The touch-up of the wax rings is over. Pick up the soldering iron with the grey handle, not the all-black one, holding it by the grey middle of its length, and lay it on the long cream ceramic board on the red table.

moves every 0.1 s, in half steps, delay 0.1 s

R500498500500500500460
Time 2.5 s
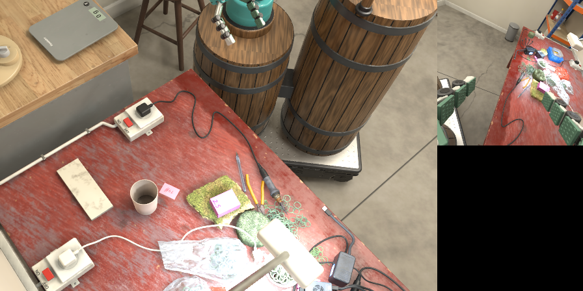C560 R538728466553555436432482428116

R507504492502500501460
R516516478506498502460
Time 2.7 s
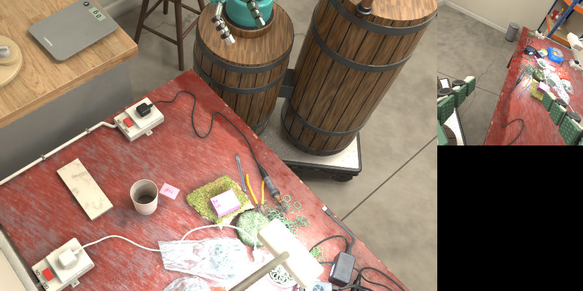C560 R538729466553556436432483428116

R526530458512498502500
R534542442518502504460
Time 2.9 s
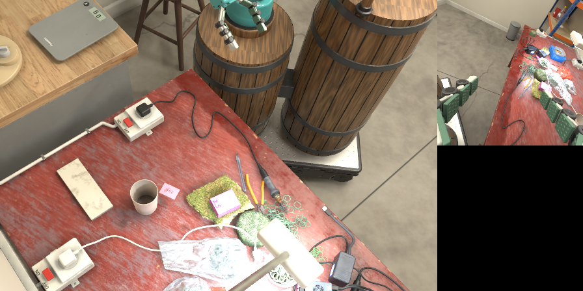C560 R540732462553559439433485427098

R538552428520508509460
R536556421520512511460
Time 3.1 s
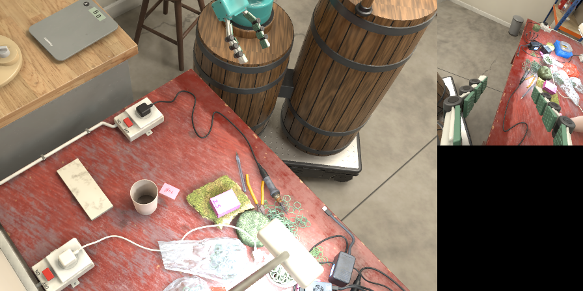C560 R545738454550565442432489428070

R532556416516516509470
R529554413511520510500
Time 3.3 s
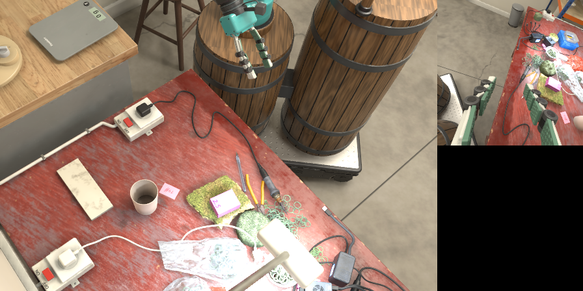C560 R548744445545570444428491431040

R527554412507522511500
R526554414503522511500
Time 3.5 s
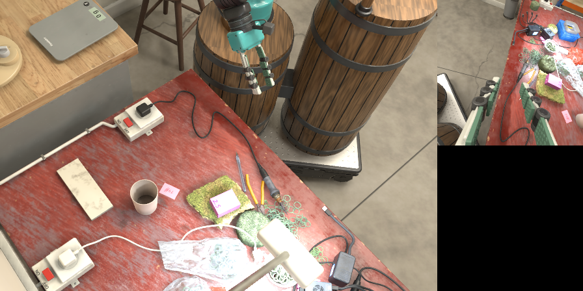C560 R551750436538573443423490437040

R524556413497522508500
R524556413494522506500
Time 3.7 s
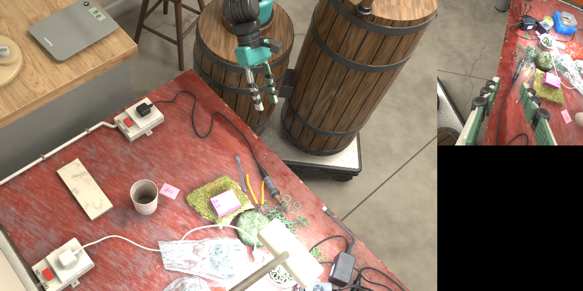C560 R553755429532574441420488441040

R522556413492522506500
R522558415491520503500
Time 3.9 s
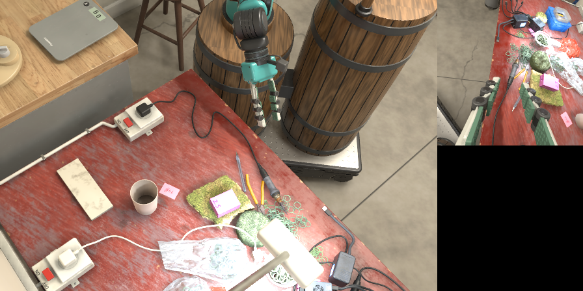C560 R556763417524573436415484450040

R520560420491516501500
R517562428493510502500
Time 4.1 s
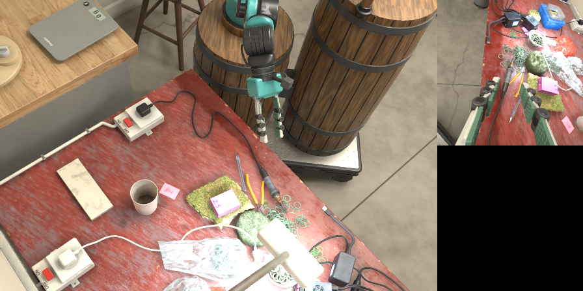C560 R558769408520570432412482456040

R514554446496506501500
R509542467
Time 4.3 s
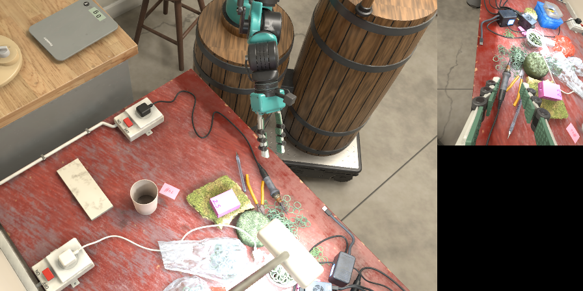C560 R560775403518569430411481458040

R503524484
hold
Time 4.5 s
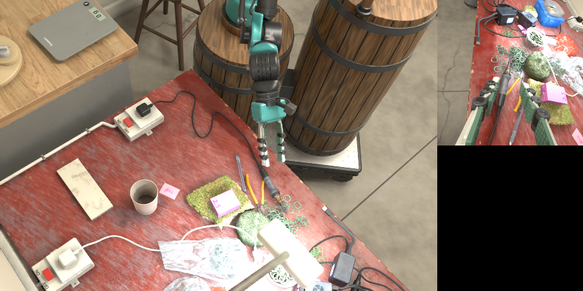C560 R560779400518569430411481458040

hold
hold
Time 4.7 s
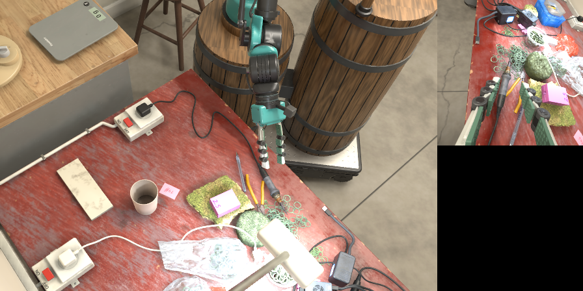C560 R560779400518569430411481458040

hold
hold
R501494503
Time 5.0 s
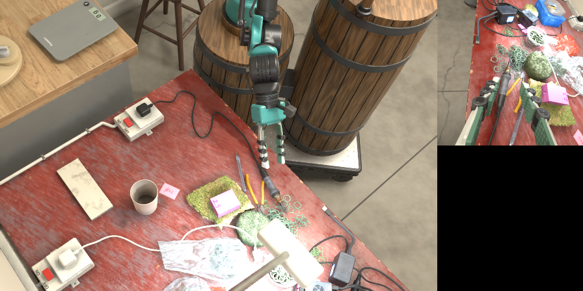C560 R560779400518569430411481458040

hold
hold
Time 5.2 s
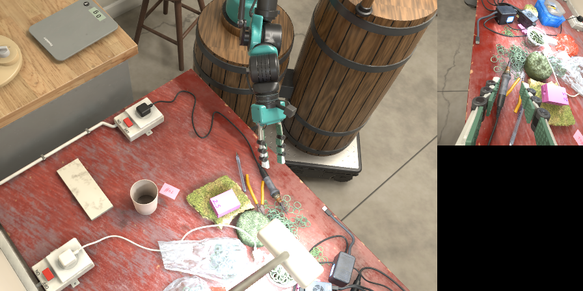C560 R560779400518569430411481458040

R501500503500500500492
R504516499
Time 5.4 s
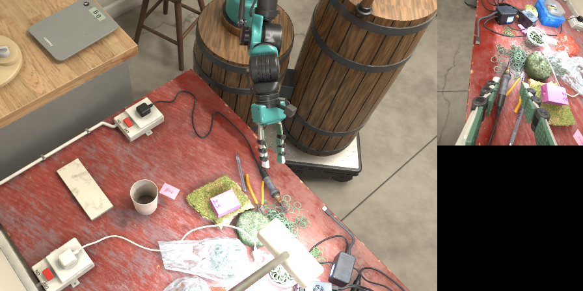C560 R560779400518569430411481458040

R507534492
R509556480500502500500
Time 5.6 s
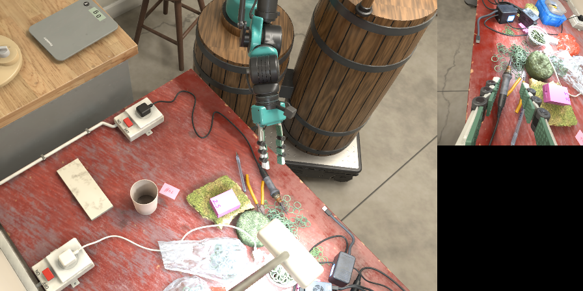C560 R561781399518569430411481458040

R507568473
R506560475
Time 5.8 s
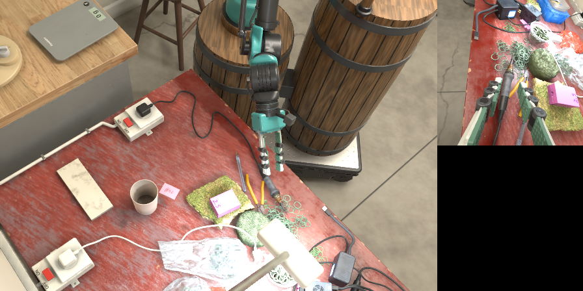C560 R562790396517569430411481459032

R502544480
R502528488
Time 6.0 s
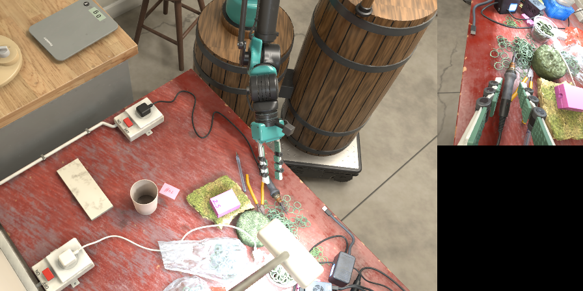C560 R562796393517569430411481459032

R501518492
R501508496
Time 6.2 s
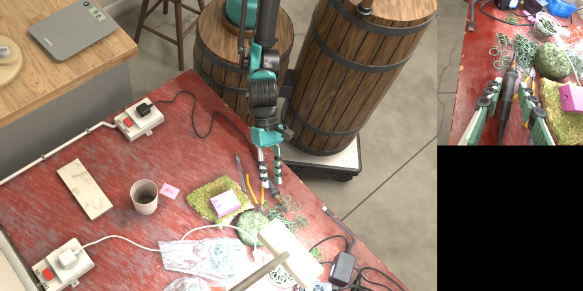C560 R562798392517569430411481459032

hold
hold
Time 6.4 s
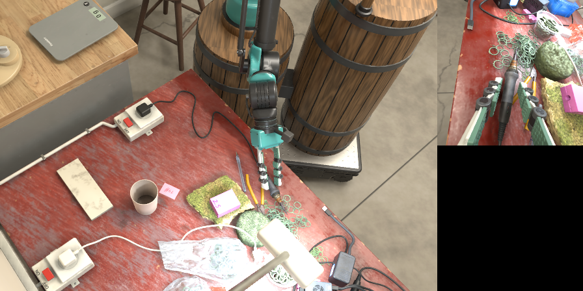C560 R562798392517569430411481459032

R501496503499500502468
hold
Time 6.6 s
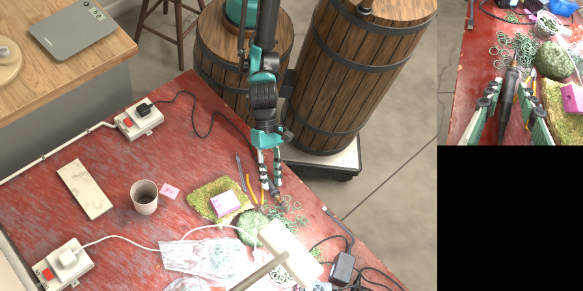C560 R562798392517569430411481459032

hold
hold
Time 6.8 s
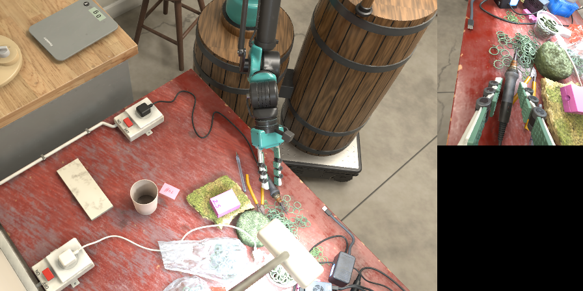C560 R562798392517569430411480459029

hold
hold
